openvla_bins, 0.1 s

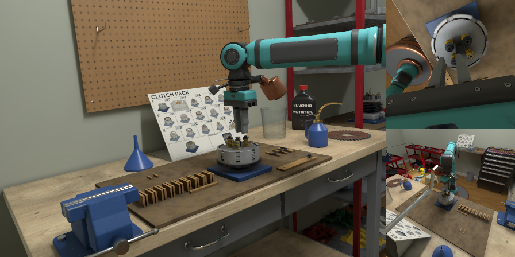R 153 1 1016, 9 98 19, -48 -12 87, 20. Camera 361, -8 -98 -19

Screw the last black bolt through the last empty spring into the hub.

146 129 134 126 99 122 47
